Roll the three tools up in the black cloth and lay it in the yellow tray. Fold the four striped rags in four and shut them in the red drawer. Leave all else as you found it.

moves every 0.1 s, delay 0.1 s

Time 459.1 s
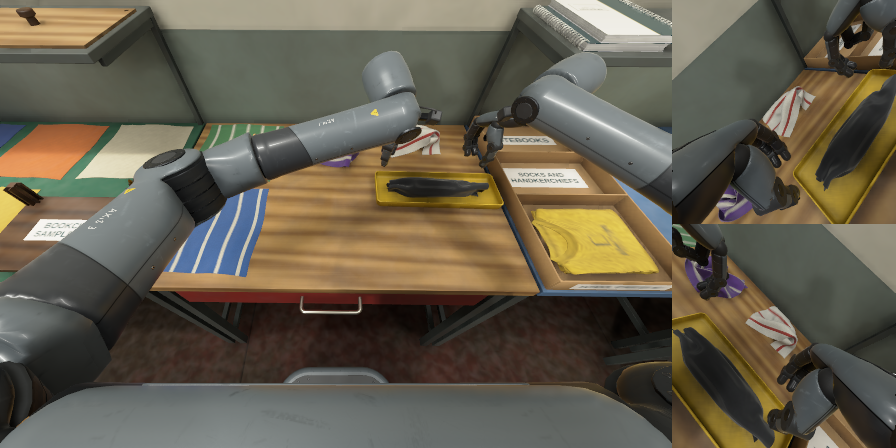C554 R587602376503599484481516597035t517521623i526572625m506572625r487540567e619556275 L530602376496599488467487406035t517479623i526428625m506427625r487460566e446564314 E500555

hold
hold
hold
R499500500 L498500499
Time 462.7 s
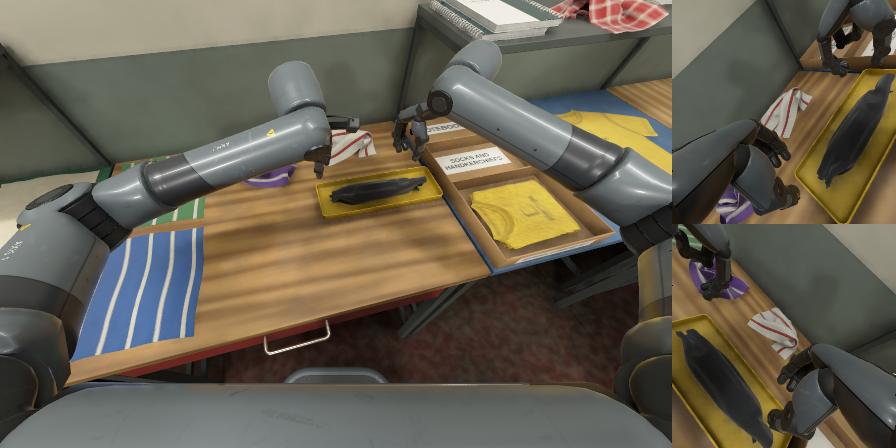C554 R545601379508598485456517588035t517521623i526572625m506572625r487540567e604562293 L490601366498599486488486402035t517479623i526428625m506427625r487460566e411570304 E500555

R499500510498501499500t500501500i500499500m500499500r500499500 L500504518502512499500m500502500
R499500511498501499500t500503500i500499500m500498500r500500499 L500505521502514499500t500496500i500501500
R499500512499502499500t500500501i500499500m500499500r500500501 L501506522502515499500t500498500i500502500m500502500
R499500512499502500500t500503500i500498500m500498500r500501500 L502506522502516499500t500498500
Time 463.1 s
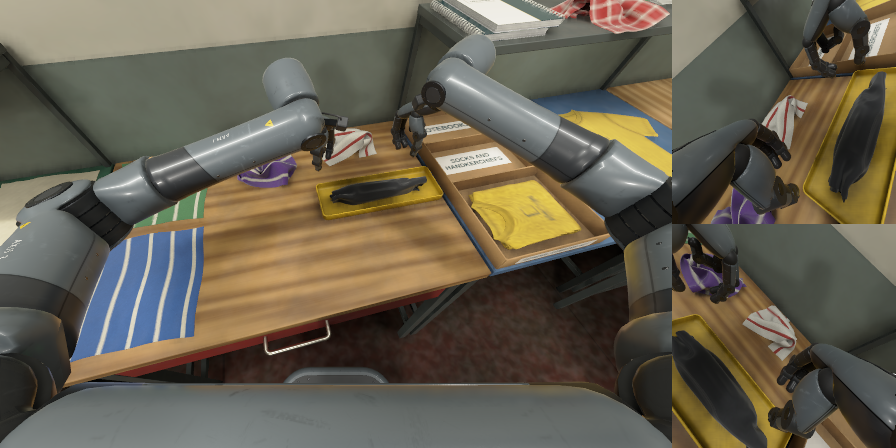C554 R544601383509598482458520588031t517523623i526571625m506571624r487540566e601561296 L490603374496599489470489405031t517476623i526429624m506429625r487460566e411569304 E500555

R499502512499502500500t499500500i500499500m500499500 L502507522502516499500t501494499i500504500m500504499r500499498
R499502513499502499500 L502508522503515499500t500499500i500501500m500501500r500499500
R499501514499502499500 L503510521503515498500t500495499i500502499m500503499r500500499
R497501514498502499500r500499500 L504510521502515498500t500502500i500500501m500500501r500500501
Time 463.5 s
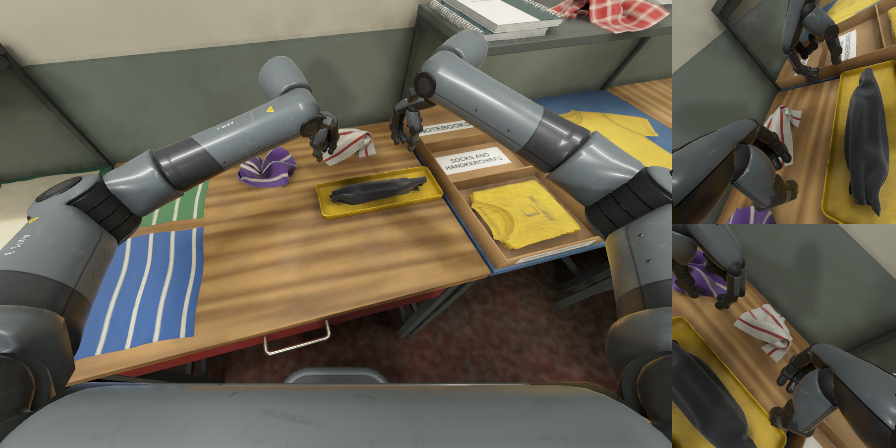C554 R544602389509597479461523589029t516524624i526570625m506569624r487541566e596561300 L491607384496600493448492415025t517473623i525432624m506432624r487459566e414569306 E500555

R497502514 L504511521502515498500i500499500m500499500
R497503513499502500500t501504500i500498500m500498500 L506512520502514498500t500499500i500501500m500501500
R497504513498503501500t501501500i500499500m500499500 L506513518502513498500t500500501m500501500
R497504512498503502500t501504500i500498500m500498500 L506513516502512499500t500498500i500502500
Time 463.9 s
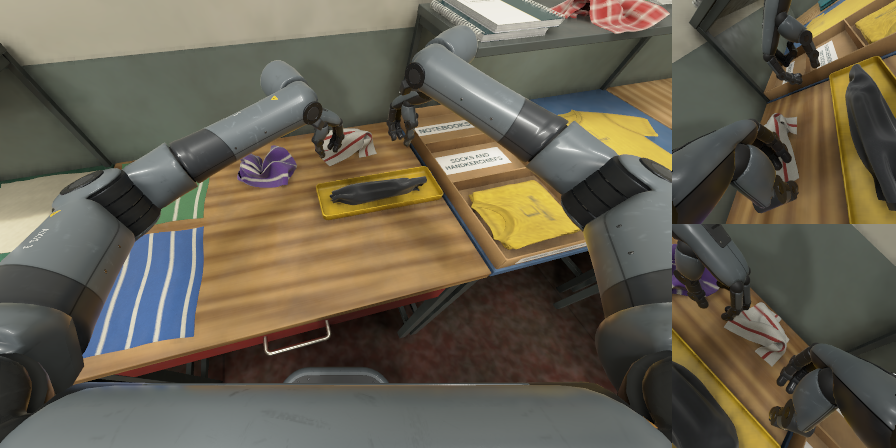C554 R543603395509597476464525590027t517525624i526569625m506569624r487540566e590560305 L494612393497600496430496429024t517473623i525432624m506433624r487459566e420569308 E500555

R497505511498502502500t500499500i500500501m500501500 L506513514502510499500t500494499i500504499m500503499r500500498
R498505510499502502500i500500501m500501500 L507513512502509498500t500501500i500500501m500500501r500500501
R498504509499503502500i500501500 L506512511502508499500t500502500i500499500m500499500
R498504506499502502500i500500499 L505510508501506499500t500503501
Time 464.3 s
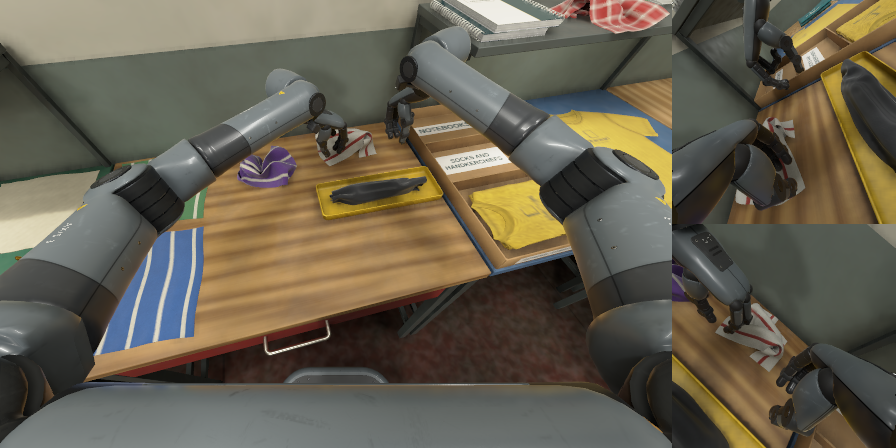C554 R542605400505596473466527590027t517525624i525569625m506569624r487540566e584560308 L496618399499600499420499440021t517471623i525434625m506434625r487459566e428569311 E500555

R499502504499501501500 L504507505501503499500
L502503503501501500500
hold
R500500500
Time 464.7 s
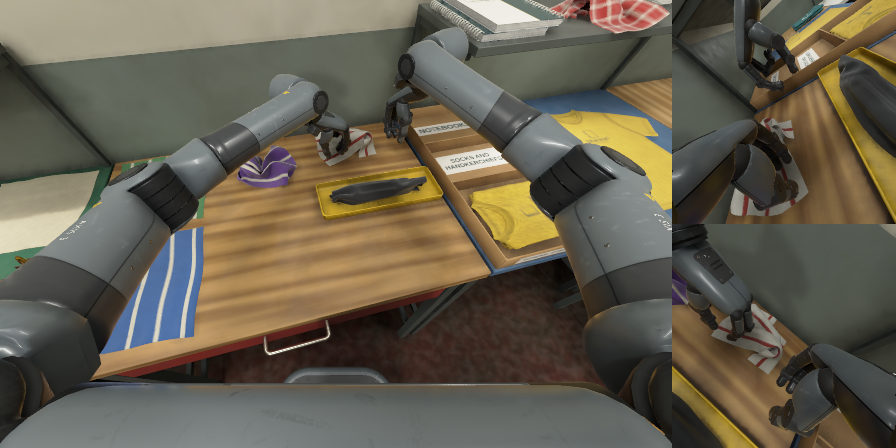C554 R541606401503596472467528590027t517525624i525569624m506569624r487540566e581560309 L498620401500600500417500444023t517473624i525433624m506433624r487459567e433568312 E500555

hold
hold
L500503501
L501506502
L501508502
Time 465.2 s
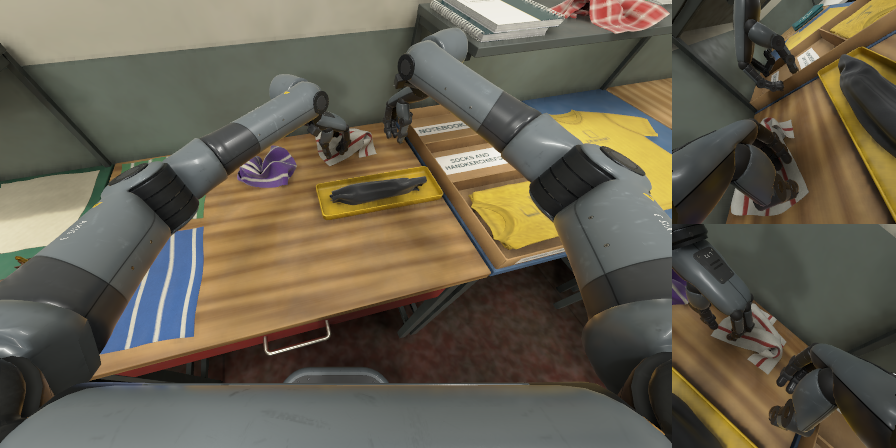C554 R541606401503596472467528590027t517525624i525569624m506569624r487540566e580560310 L498621401500600500417500444023t517473624i525433624m506433624r487459567e434569312 E500555

L501509501
L501508500
L500507500
L500505500
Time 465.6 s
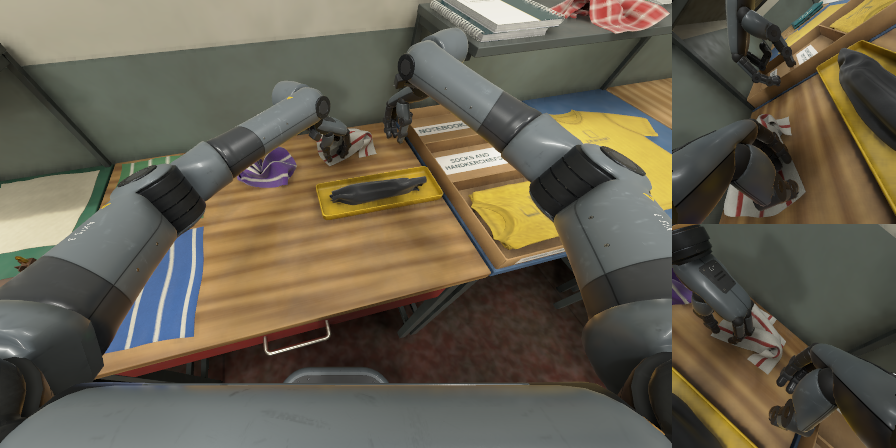C554 R541606401503596472467528590027t517525624i525569624m506569624r487540566e580560309 L498625402500600500417500444023t517473624i525433624m506433624r487459567e436570312 E500555

L500504500
hold
hold
hold
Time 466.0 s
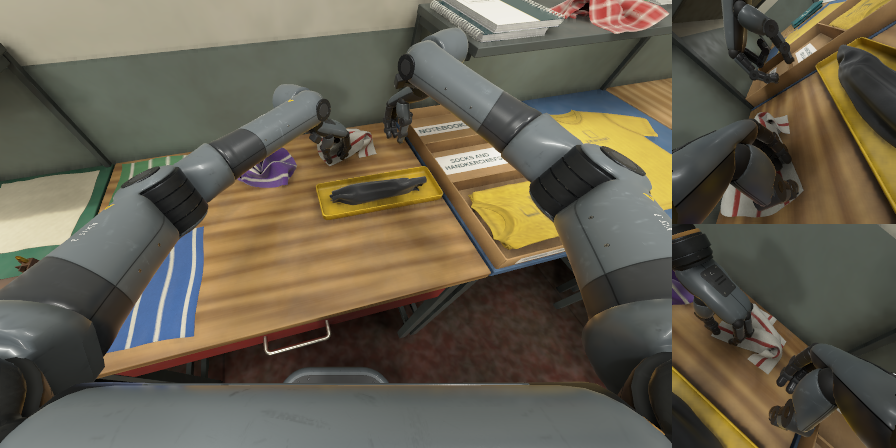C554 R541606401503596472467528590027t517525624i525569624m506569624r487540566e580560310 L498626402500600500417500444023t517473624i525433624m506433624r487459567e436570312 E500555

Lt500498499i500499500
Lt500492498i500502500m500503499r500500498
Lt501485496i500505499m500506498r500500497
Lt502482494i499508498m500508497r500500497
L500501500m500506498r500500497
Lt501493498i500505499m500504499r500500497
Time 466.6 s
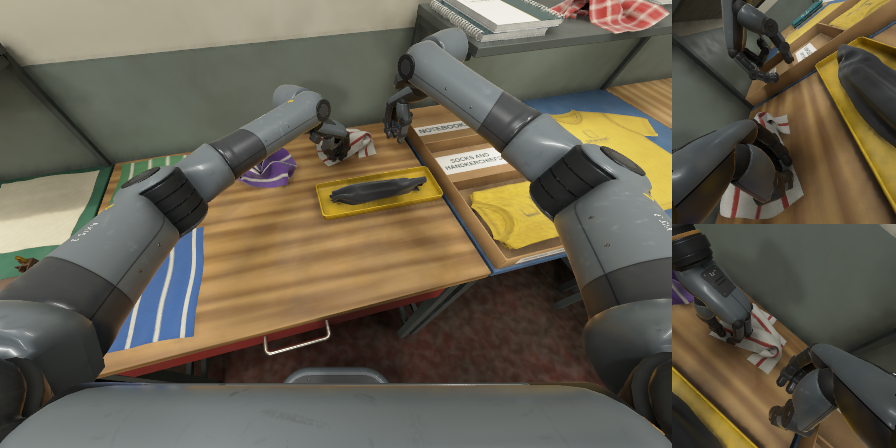C554 R541606401503596472467528590027t517525624i525569624m506569624r487540566e580560310 L498626402500600500417500444000t518456619i525439623m506440622r487459564e436570312 E500555

Lr500500497
Lt498514505i500494502m500495503r500500504
L501500501t499509504i500497501m500498502r500500504
Lt499512504i500497502m500497502r500500504
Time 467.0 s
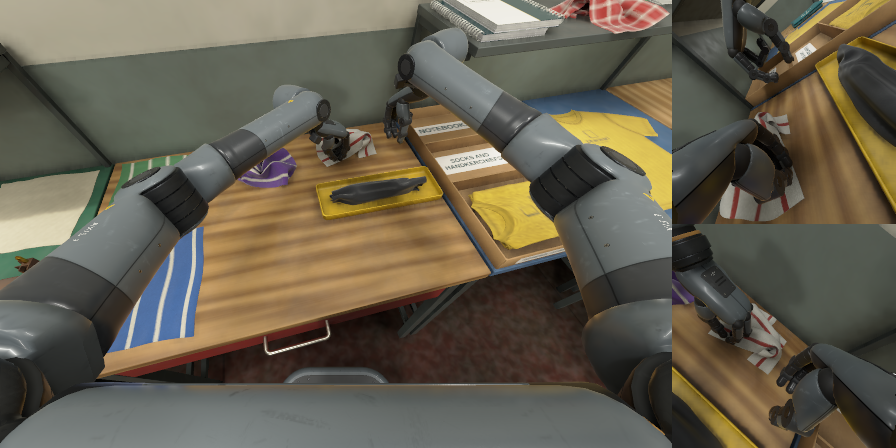C554 R541606401503596472467528590027t517525624i525569624m506569624r487540566e580560310 L498626402500600500417500444004t518460621i525439623m506439623r487460564e437570312 E500555

Lt499504502i500501501m500501501
Lt500501501i500497501m500499501
Lt501491498i500501500m500504499r500500499
Lt501484495i500505498m500507497r500500497
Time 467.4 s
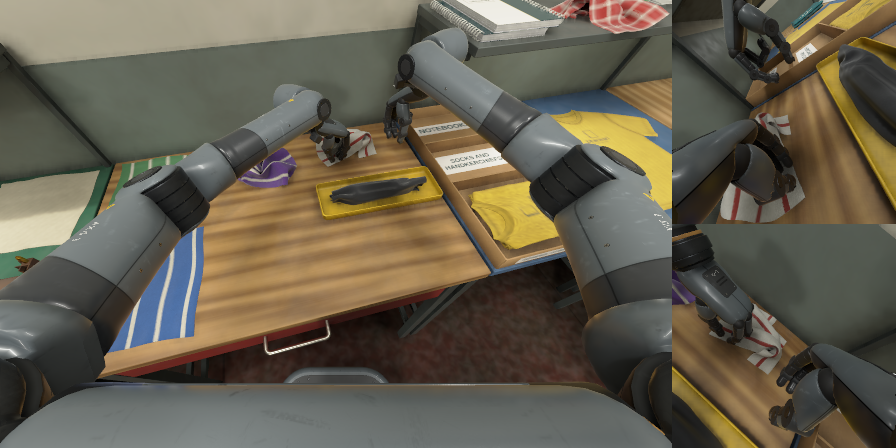C554 R541606401503596472467528590027t517525624i525569624m506569624r487540566e580560310 L499626402500600500417500444009t517465623i525439624m506439624r487460566e437570312 E500555

Lt501483494i499507498m500508497
L501501500r500500497
Li500505499m500504499r500500497
Lt499510504i500497502m500497503r500500504
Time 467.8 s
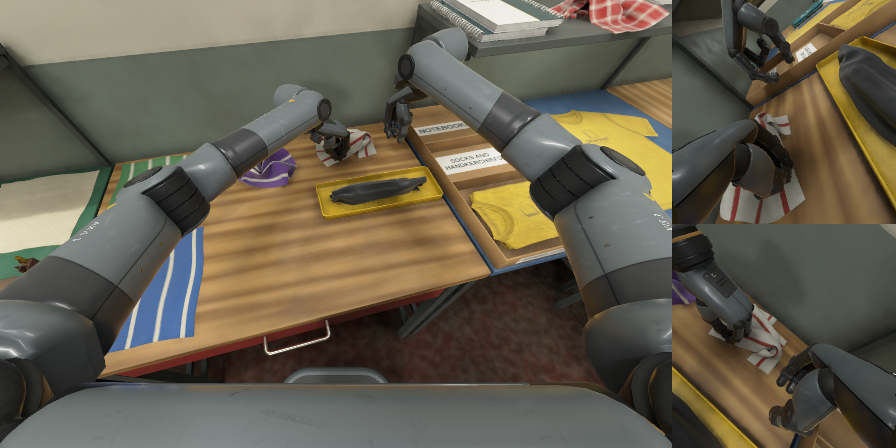C554 R541606401503596472467528590027t517525624i525569624m506569624r487540566e580560310 L499626402500600500417500444000t517453620i524443623m506446622r487459563e437570312 E500555

Lt500509503i500497501m500496502
Lt501499500i500501500m500501500r500500502
Lt500502501i500500501m500501501r500500501
L500501501t500499501i500502501m500503501
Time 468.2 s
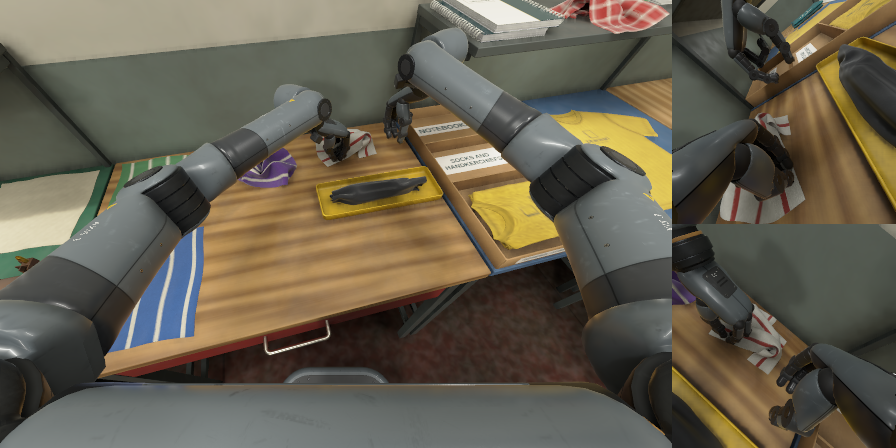C554 R541606401503596472467528590027t517525624i525569624m506569624r487540566e580560310 L499626402500600500417500444000t518458622i524443624m506444623r487460566e437570312 E500555

Li500503501m500503501
Lt500498501i500504500m500505500
Lt500497500i500505500m500505500
Lt500495500i499505500m500505500
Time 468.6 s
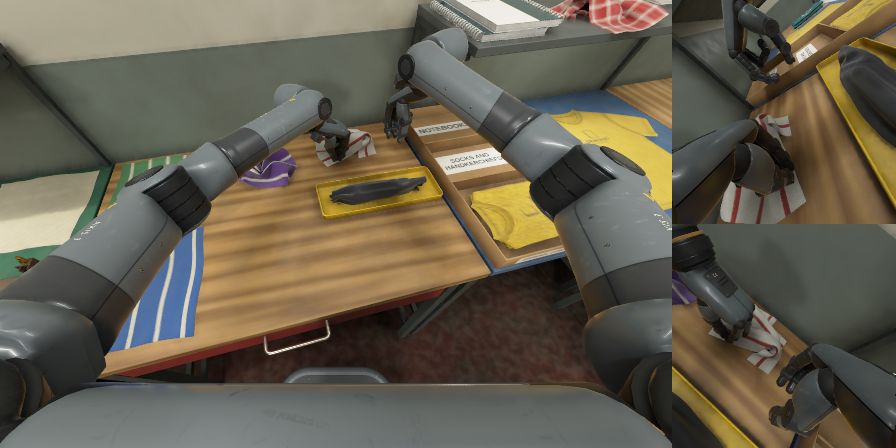C554 R541606401503596472467528590027t517525624i525569624m506569624r487540566e580560310 L499626403500600500417500444000t517458624i524446625m506449625r487460567e438570312 E500555

Li499506499
Lt501491497m500504498r500500499
Lt502482493i499510496m500508495r500500497
L499502500t503477491i499513495m500511494
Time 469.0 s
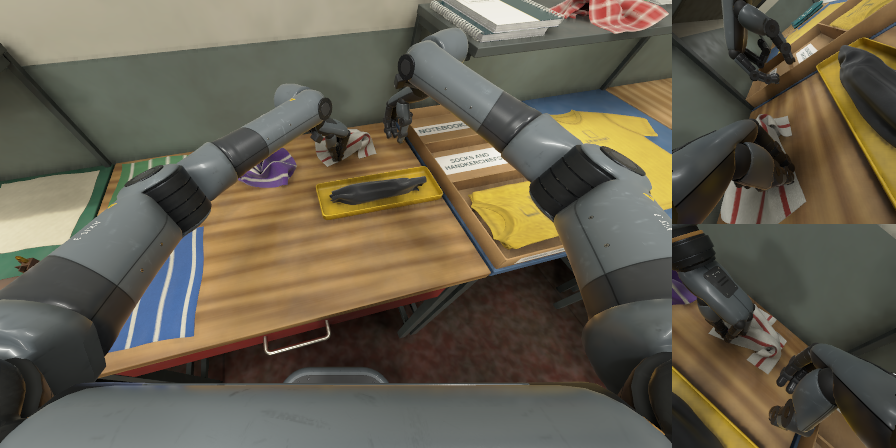C554 R541606401503596472467527590027t517525624i525569624m506569624r487540566e580560310 L499626403500600500417500444000t517457624i524448625m506452625r487460566e438570312 E500555

Lr500500497
Lr500500497
Lm500509495r500500497
Lr500500497
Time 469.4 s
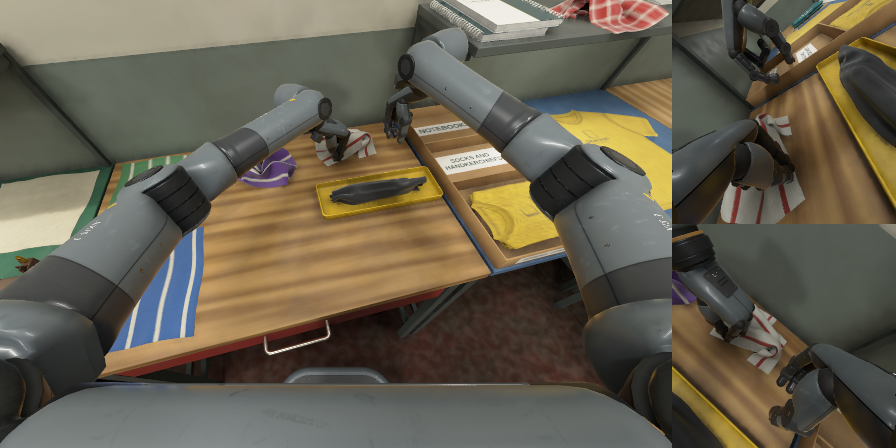C554 R541606401503596472467528590027t517525624i525569624m506569624r487540566e580560310 L499626403500600500417500444000t517456624i524448625m506453625r487460562e438570312 E500555

Lr500500497
hold
Lr500499498
hold
Lr500499499
L500500500r500499499
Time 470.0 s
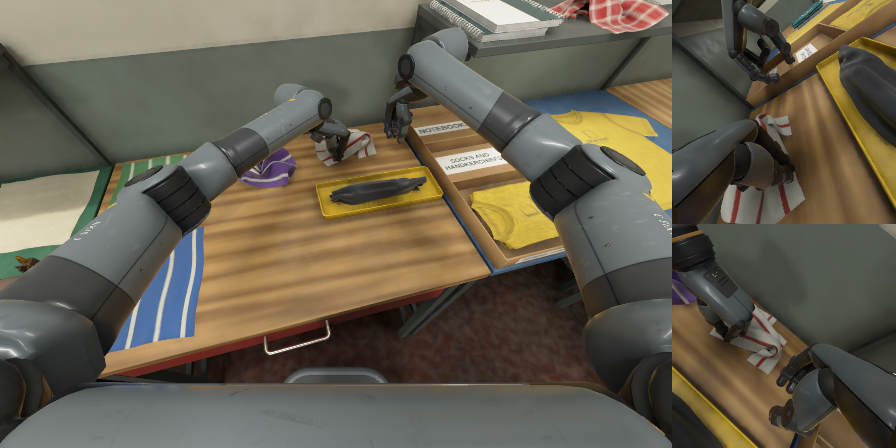C554 R541606401503596472467528590027t517525624i525569624m506569624r487540566e580560310 L499626403500600500417500444000t517456624i524448625m506453625r487459558e438570312 E500555

L499496500r500499499
L499494500t502481492i499511495m500507495r500499500
L499494500500500499500t501492496i500501499m500500498r500501504
L499497500501500499500t500501499i500500499m500496500r500502508
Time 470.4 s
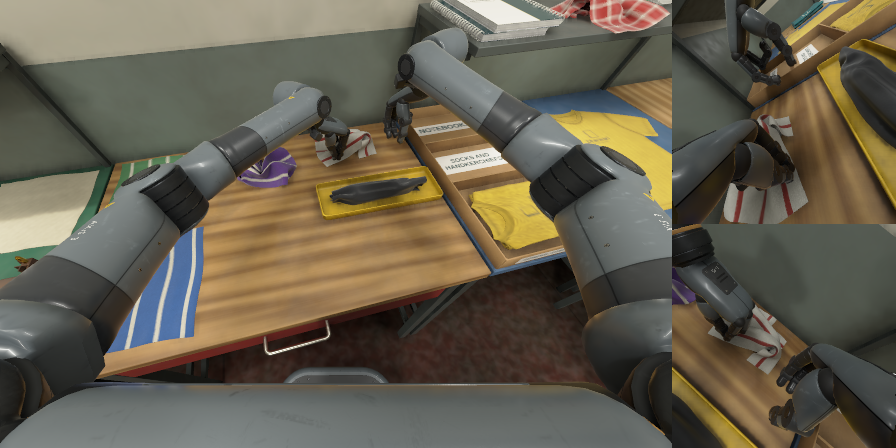C554 R541606401503596472467528590027t517525624i525569624m506569624r487540566e580560309 L499624402500600500417500444000t517456624i524447625m506452624r486458557e437569312 E500555

L499499500501500499500t500510500i501492500m500489500r500500507
L499500500501500498500t500506500i500499499m500495500r500501506
L499499500501500498500t500509500i501494499m500492500
L498499500501500498500t500504500i500498499m500497500
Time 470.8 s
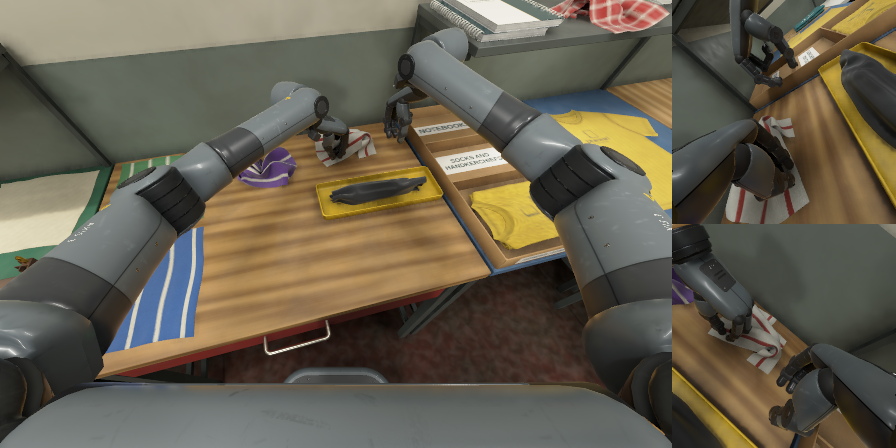C554 R541606401503596472467528590027t517525624i525569624m506569624r487540566e580560309 L498624402502600502417503444003t517462623i524443625m506444624r487459566e435570312 E500555

L498500500501500498500t500508500i501492500m500492500
Lt500511500i501490500m500489500
Lt500509500
hold
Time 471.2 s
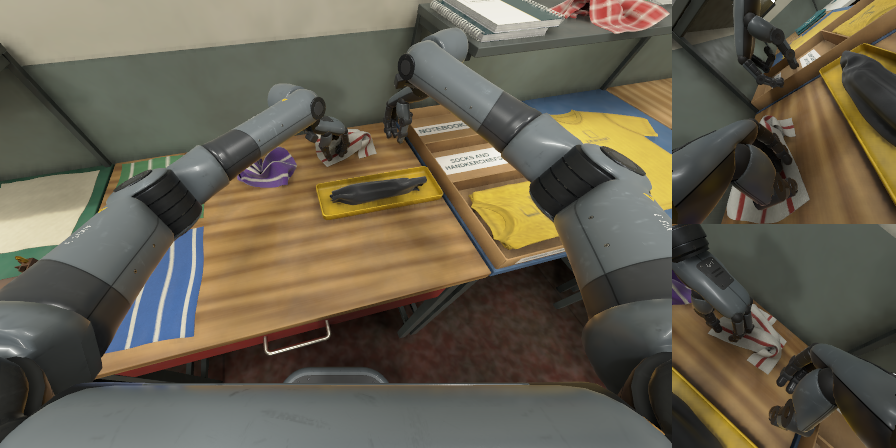C554 R541606401503596472467528590027t517525624i525569624m506569624r487540566e580560310 L498624403504600503417505444023t517473623i525433624m506433624r487460567e434571311 E500555

hold
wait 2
L500501500
L500503500
L500505500
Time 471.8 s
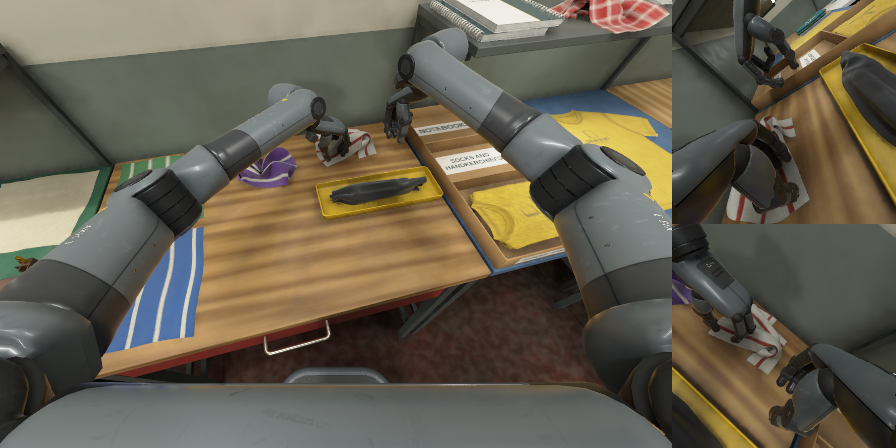C554 R541606401503596472467528590027t517525624i525569624m506569624r487540566e580560310 L498624403504600503417505444029t517476623i526431624m506430624r487460567e434571311 E500555

L500505500
L500504500
L500503500
L500504500
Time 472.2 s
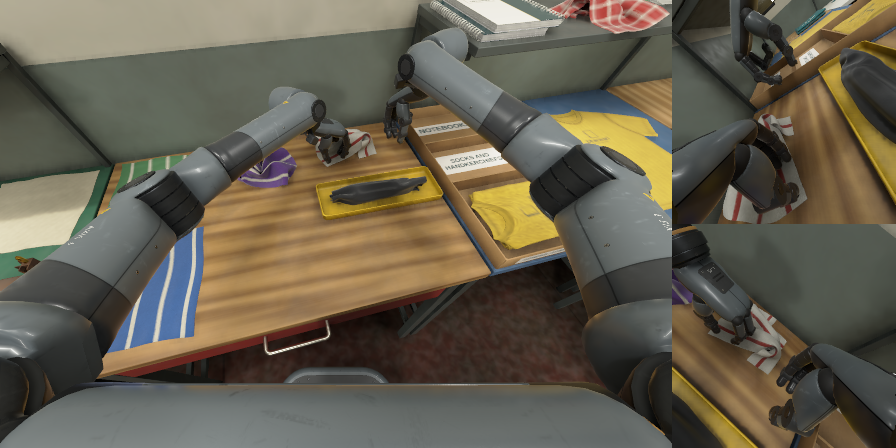C554 R541606401503596472467528590027t517525624i525569624m506569624r487540566e580560310 L498626403504600503417505444029t517476623i526431624m506430624r487460567e435571311 E500555

hold
hold
L500504500500500501500
L500504500499500502500
